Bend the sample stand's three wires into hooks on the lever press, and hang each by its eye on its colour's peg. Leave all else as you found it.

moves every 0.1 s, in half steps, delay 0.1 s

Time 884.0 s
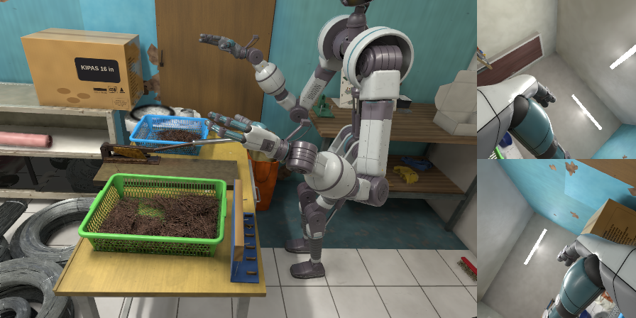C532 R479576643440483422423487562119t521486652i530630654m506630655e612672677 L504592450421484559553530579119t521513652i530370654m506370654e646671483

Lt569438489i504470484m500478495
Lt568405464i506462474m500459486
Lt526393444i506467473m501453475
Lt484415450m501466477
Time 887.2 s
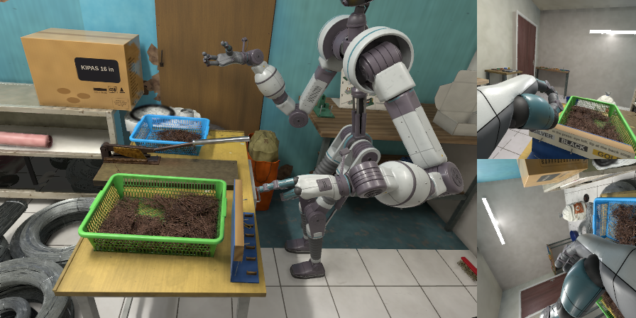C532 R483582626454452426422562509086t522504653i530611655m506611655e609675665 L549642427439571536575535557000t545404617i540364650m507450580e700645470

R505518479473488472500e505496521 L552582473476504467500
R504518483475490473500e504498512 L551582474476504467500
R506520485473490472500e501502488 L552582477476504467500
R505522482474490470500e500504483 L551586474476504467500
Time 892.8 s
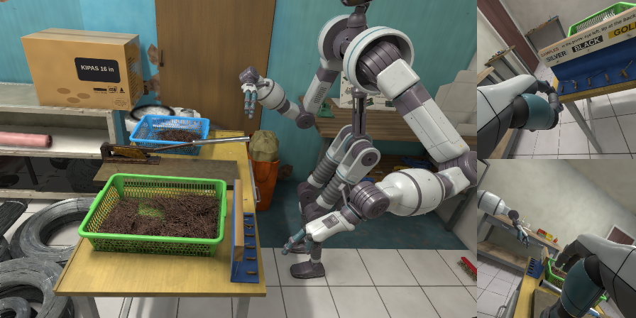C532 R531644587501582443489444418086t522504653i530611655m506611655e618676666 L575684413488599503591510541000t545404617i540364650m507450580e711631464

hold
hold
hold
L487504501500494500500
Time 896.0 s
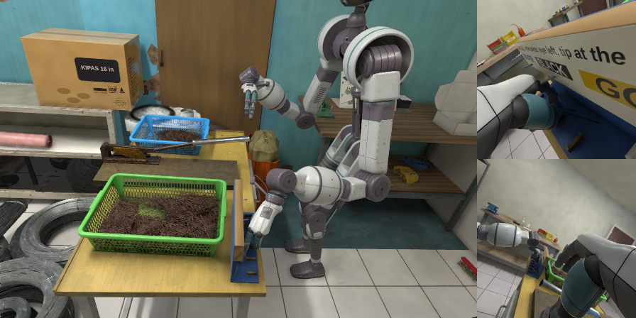C532 R531644587501582443489444418086t522504653i530611655m506611655e618677666 L533702431489599493533510594000t545404617i540364650m507450580e655676498

hold
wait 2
L500502500
L498504499
hold
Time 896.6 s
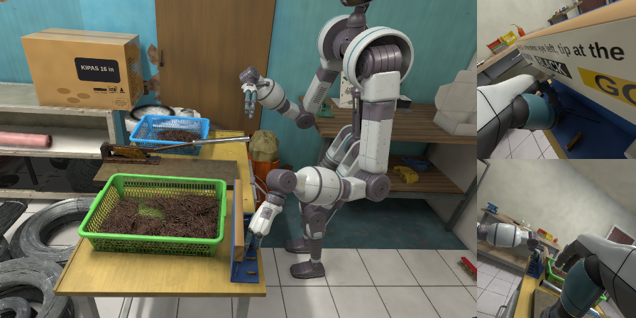C532 R531644587501582443489444418086t522504653i530611655m506611655e618677666 L533703431489599493533510594000t545404617i540364650m507450580e655676498

L498504499
hold
L500506500
L502504497501502498500
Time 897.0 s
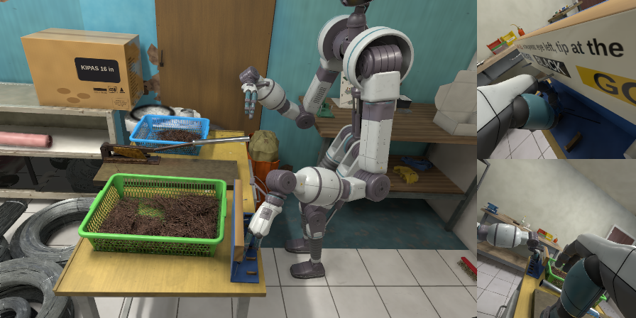C532 R531644587501582443489444418086t522504653i530611655m506611655e618677666 L533703431488599493533511594000t545404617i540363649m507450580e655676498

L506504492501506498500
L508504484501512498500i499502501
L514504476501518498500
L520502470501524498500
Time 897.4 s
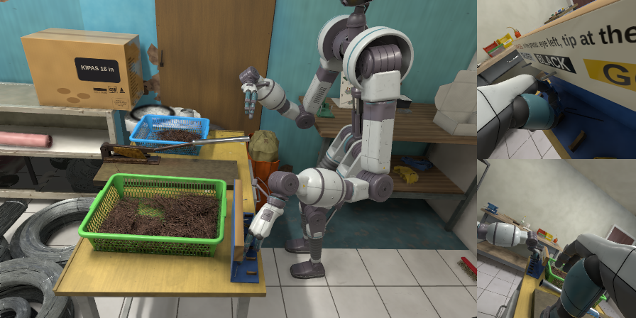C532 R531644587501582443489444418086t522504653i530611655m506611655e618677666 L534703429489599493538511592000t545404617i540363649m507450580e657675496

L525504466503528499500
L528504466503532499500i499502501
L531504468503536499500
L533506469503536499500
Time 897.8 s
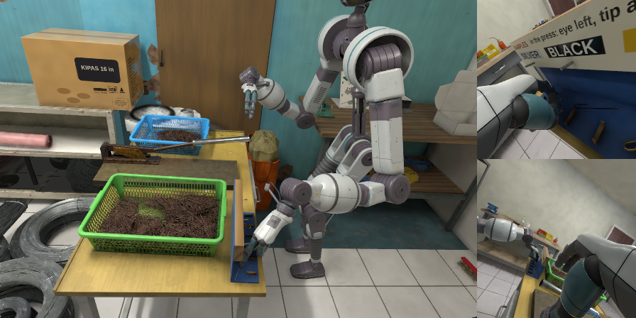C532 R531644587501582443489444418086t522504653i530611655m506611655e618677666 L539703423487599495556511582000t545404617i541363649m507450580e667669486

L532506471503538499500i499503501
L531506473503538499500i499504501
L531508473504538498500
L528508473504538498500i499505502
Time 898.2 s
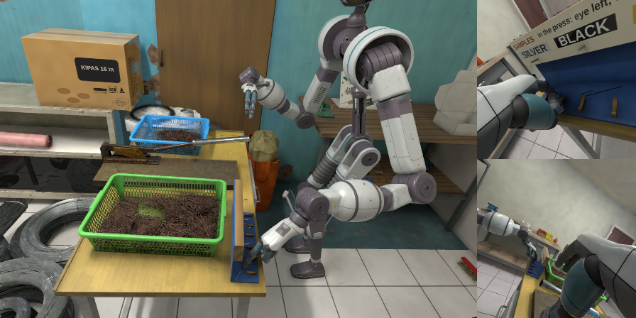C532 R531644587501582443489444418086t522504653i530611655m506611655e618677666 L544703418486599498576512564000t545404617i541362649m507450580e680658473

L525508474502538497500
L524510472502538497500i498507503
L524510472502538497500i498508503
L521510473503538495500i498509503
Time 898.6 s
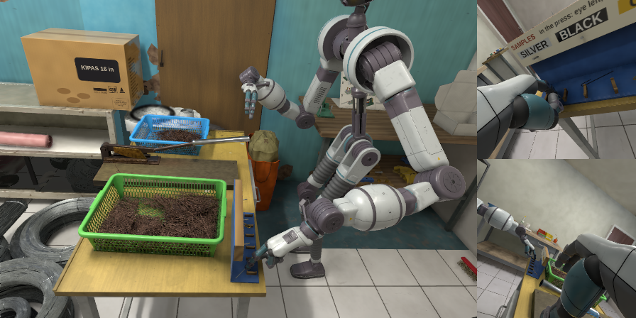C532 R531644587501582443489444418086t522504653i530611655m506611655e618677666 L549703413486599501590512542000t545404617i541361648m507450580e688642457

L518510474503538495500
L516510472503538495500i498510504
L516512472502538494500
L514512473502538494500i499510504
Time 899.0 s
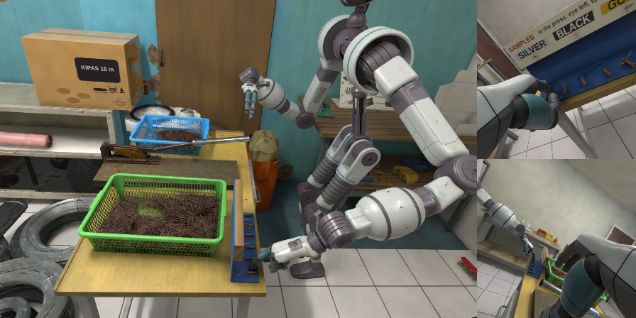C532 R531644587501582443489444418086t522504653i530611655m506611655e618677666 L552703408486599505598513517000t545404617i540361648m507450580e689623441

L511510473502538494500i499511504
L508510474502540494500i499512504
L504510476500540493500i499512504
L503510478500536493500i499512504
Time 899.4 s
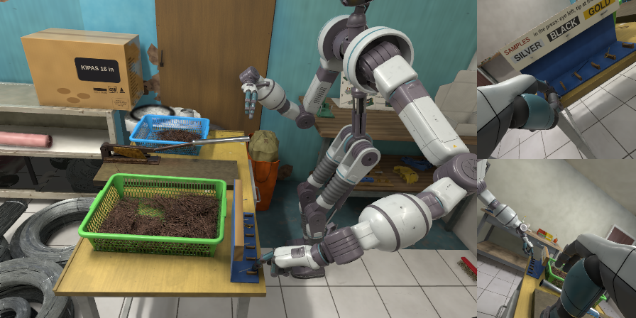C532 R532644587501582443489444418086t522504653i530611655m506611655e618677666 L553703403487599509599513491000t545404617i540362649m507450580e684619436

L502510482500528493500
L503510488498518492500
L502508494498510492500
hold
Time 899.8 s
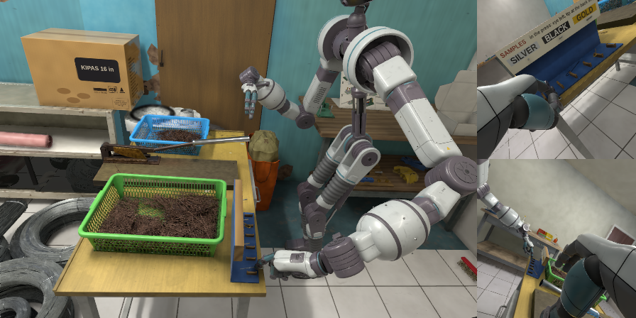C532 R531644587501582443489444418086t522504653i530611655m506611655e618677666 L553703400489599511596513475000t545404617i540363649m507450580e678621435

Li500511504
hold
Li500511503
hold
L504508501
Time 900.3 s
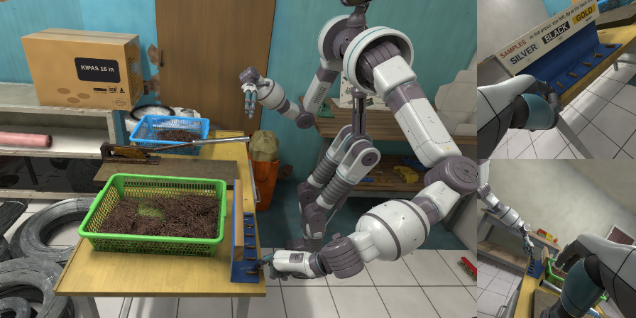C532 R531644587501582443489444418086t522504653i530611655m506611655e618677666 L553703400490599511596513474000t545404617i540364650m507450580e677621434

L504500501
L504490501
L507474500
L509460504i500502501
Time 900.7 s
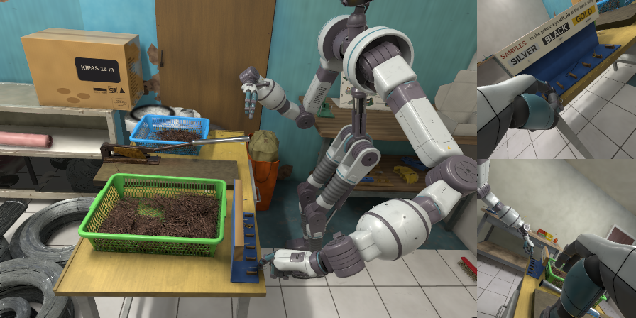C532 R531644587501582443489444418086t522504653i530611655m506611655e618677666 L554701400491599511596512474000t545404617i540371652m507450580e677620434

R500500500 L509456523i500493498
L503464546498498499500i500491497
L487482554i500492497e517486500
L471500550500498500500e494488491
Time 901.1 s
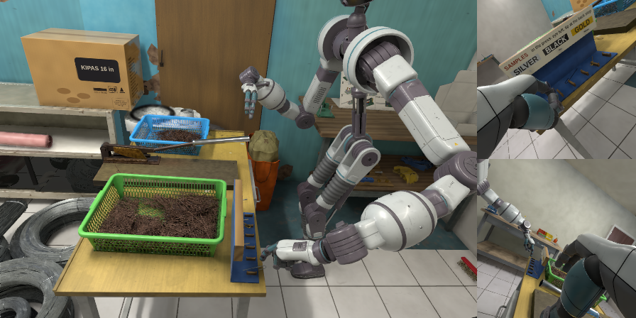C532 R531644587501582443489444418086t522504653i530611655m506611655e618677666 L555694404492599510596510474000t545404617i540368651m507450580e682615433

L465510537e482496490
L470510526
L485506514
L494500505
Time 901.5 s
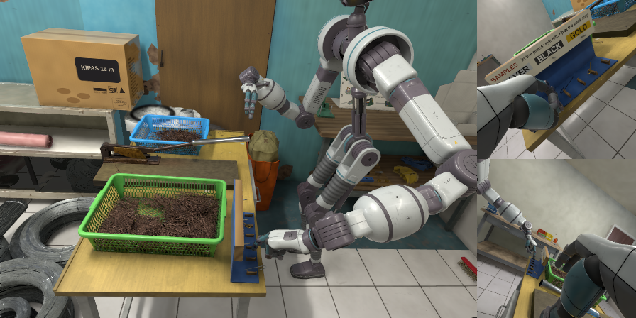C532 R531644587501582443489444418086t522504653i530611655m506611655e618677666 L549695412493599510596510475000t545404617i540364649m507450580e680614432

hold
hold
L500502500
hold
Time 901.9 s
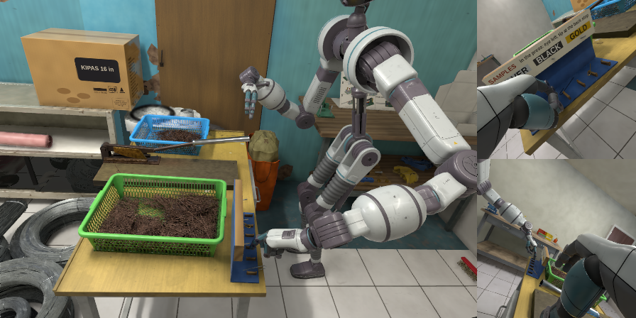C532 R531644587501582443489444418086t522504653i530611655m506611655e618677666 L549694413492599510596510475000t545404617i540364649m507450580e680614432

hold
hold
L500502500
hold
hold
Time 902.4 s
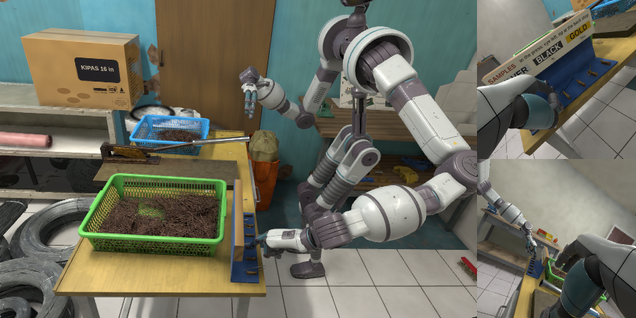C532 R531644587501582443489444418086t522504653i530611655m506611655e618677666 L548695413492599510596510475000t545404617i540364649m507450580e680614432

hold
L499500509500490500500
L498500518500482500500
L495500528500474500500
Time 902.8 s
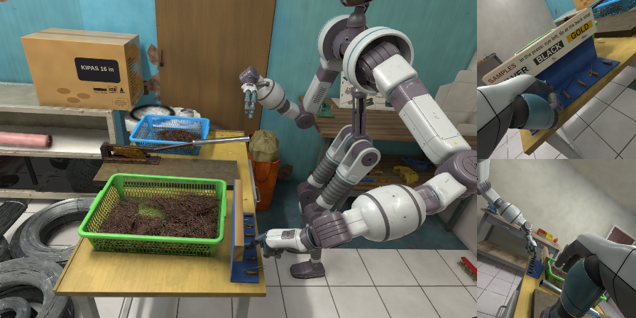C532 R531644587501582443489444418086t522504653i530611655m506611655e618677666 L548695414492599510597510479000t545404617i540364649m507450580e680614432

L492502533500470500500
L490502539500466500500
L489500541500464500500
L489498541500462500500
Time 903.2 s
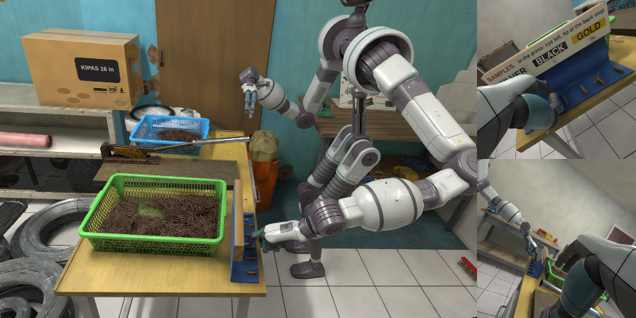C532 R531644587501582443489444418086t522504653i530611655m506611655e618677666 L546695421491599508600509500000t545404617i540364649m507450580e684612432

L488500543499462502500
L488500543499462502500e519592568
L489500541499462502500e510596574
L489500538500464500500e500596578
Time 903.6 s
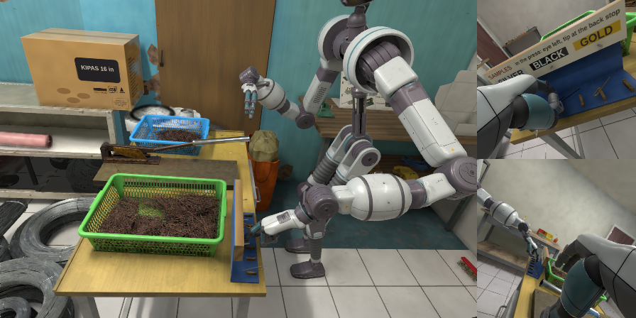C532 R531644587501582443489444418086t522504653i530611655m506611655e618677666 L544695429488599505596510527000t545404617i540364649m507450580e688624442

L487502537500466500500e491592578
L488504533500470500500e486578568
L489508527498476499500e485560555
L493522517498486499500e487540537
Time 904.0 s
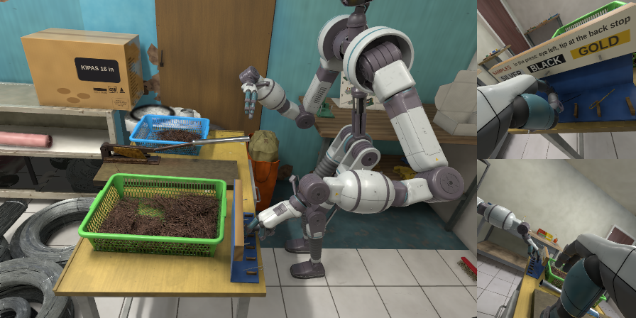C532 R531644587501582443489444418086t522504653i530611655m506611655e618676666 L542696436487599503587510548000t545404617i540364649m507450580e687642456

L492526509
L496532502
L497524501
L497514501
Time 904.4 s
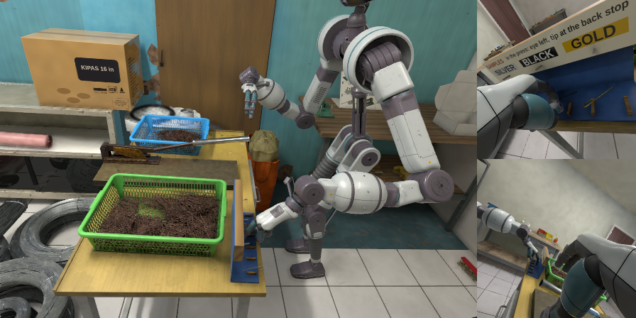C532 R531644587501582443489444418086t522504653i530611655m506611655e618677666 L541701438487599502585510551000t545404617i540364649m507450580e685648462

hold
L500500500
hold
hold
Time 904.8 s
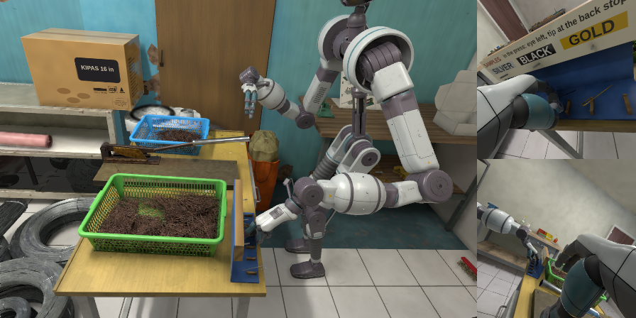C532 R531644587501582443489444418086t522504653i530611655m506611655e618676666 L541702438487599502585510551000t545404617i540364649m507450580e685649462

hold
hold
hold
L501498498
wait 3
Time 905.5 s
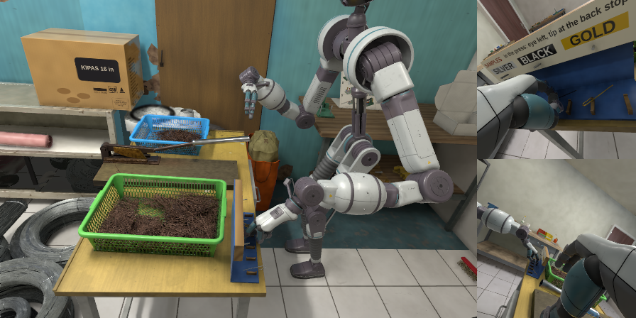C532 R531644587501582443489444418086t522504653i530611655m506611655e618676666 L541702437487599502585510551000t545404617i540364649m507450580e685649462

L500502500
L497504501
hold
L498504499
L500504500
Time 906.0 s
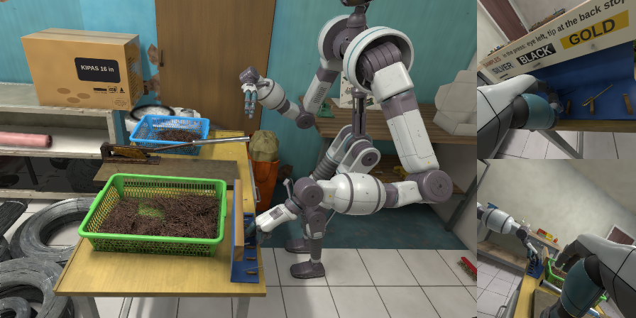C532 R531644587501582443489444418086t522504653i530611655m506611655e618676666 L540702438487599502585510551000t545404617i540364649m507450580e684649462

L500504500
L499504497i500501501
L500504490
L499502480501504498500
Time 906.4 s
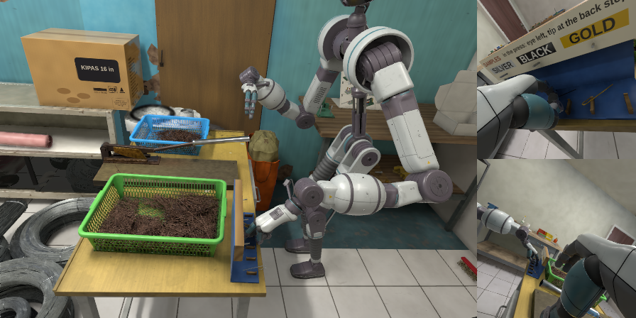C532 R531644587501582443489444418086t522504653i530611655m506611655e618676666 L540703437487599502585510551000t545404617i540364649m507450580e685649463

L500504471501506498500i500501501
L499504466501506498500
L499504466501504498500
L499502466501504498500i499500500
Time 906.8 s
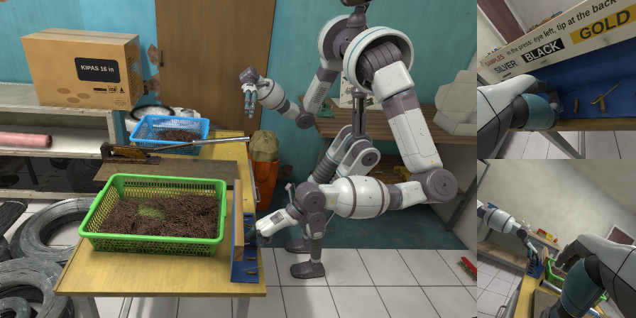C532 R531644587501582443489444418086t522504653i530611655m506611655e618676666 L540703432487599502587511548000t545404617i541363650m507450580e684645458

L500504464501506498500
L500504464501506498500
L500502464501506498500
L500502464499504497500i498502500
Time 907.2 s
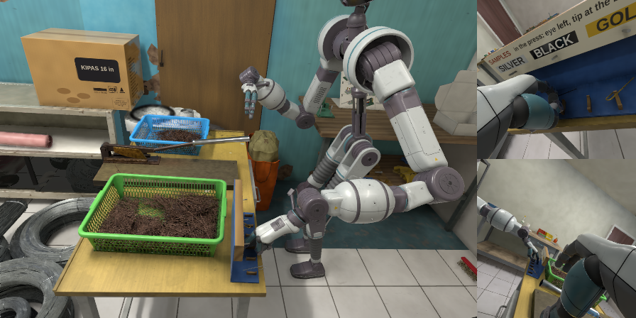C532 R531644587501582443489444418086t522504653i530611655m506611655e618676666 L540703425487599503589511544000t545404617i541362649m507450580e684640453

L500504464499504497500
L499504466501504498500i498503501
L501504467501506498500i498504501
L500504464501506498500
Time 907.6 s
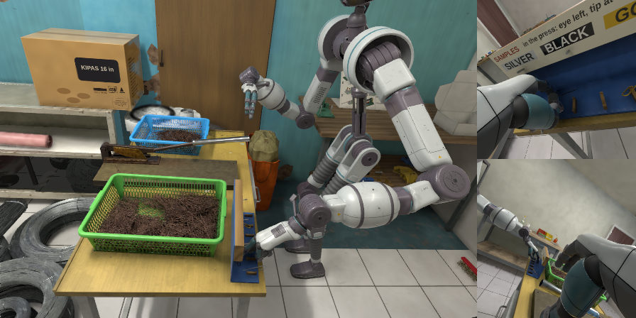C532 R531644587501582443489444418086t522504653i530611655m506611655e618676666 L540703418487599503591511541000t545404617i541363649m507450580e683635447

L500504464501506498500i498504501
L500504464499504497500i498504502
L499506466499504497500i498504502
L499506466499504497500
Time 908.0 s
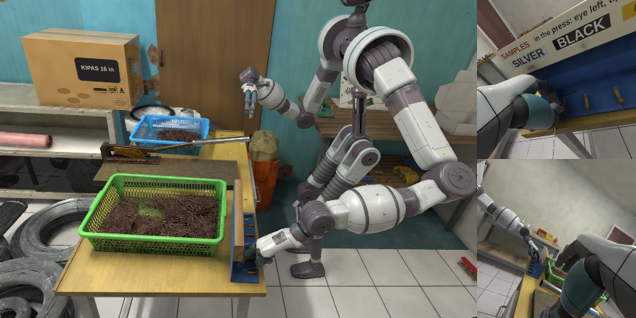C532 R531644587501582443489444418086t522504653i530611655m506611655e618676666 L540702411487599504592511537000t545404617i540365650m507450580e681629442

L502506465501506498500i499501501
L502506465502506497500
L500506464501506496500
L499506463501504496500
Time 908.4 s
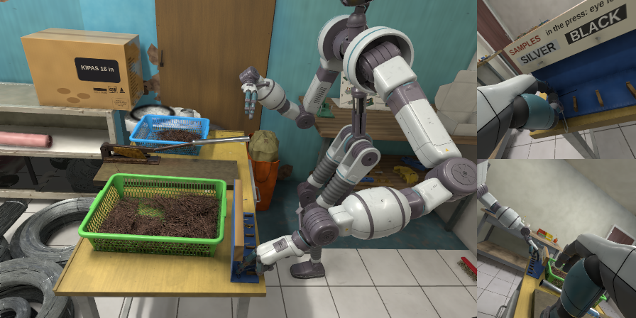C532 R531644587501582443489444418086t522504653i530611655m506611655e618676666 L539702405487599505594511532000t545404617i540364650m507450580e679623437

L500506464499504497500
L500506468499504497500i498502501
L501506474
L501506484502502497500
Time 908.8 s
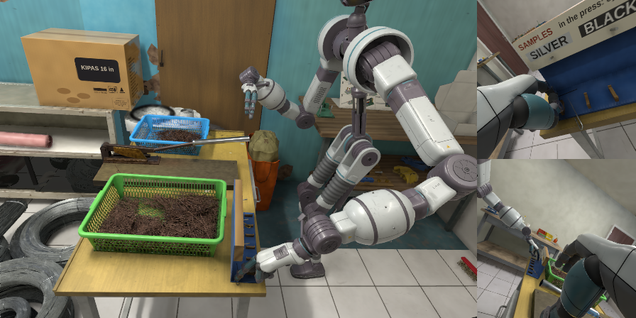C532 R531644587501582443489444418086t522504653i530611655m506611655e618676666 L539702398487599504595511529000t545404617i540364650m507450580e676618432

L501506491
hold
Li499502500
hold
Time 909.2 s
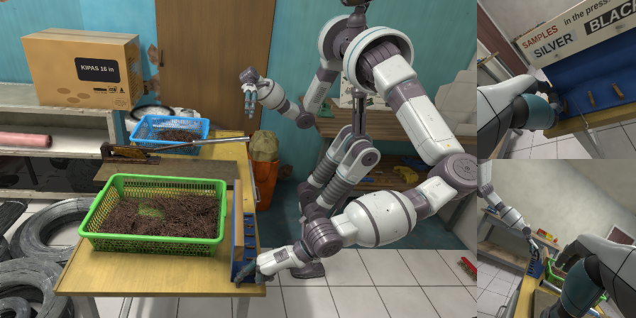C532 R531644587501582443489444418086t522504653i530611655m506611655e618676666 L539702397487599505595511528000t545404617i539363650m507450580e675616431

Li499503501
Li500503501
L502504501499500497500i500504501
Li500504501
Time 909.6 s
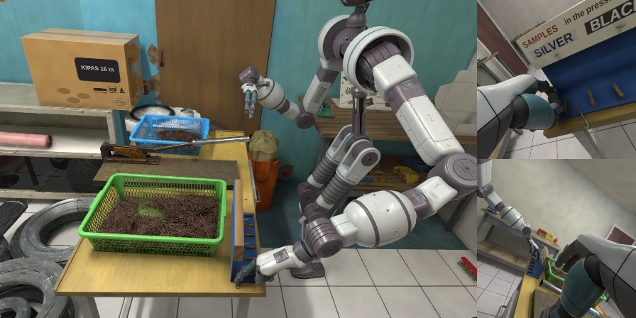C532 R531644587501582443489444418086t522504653i530611655m506611655e618676666 L539702396487599505595511529000t545404617i539363649m507450580e675617431

hold
L501500503i500504502
L501488503
L508476503
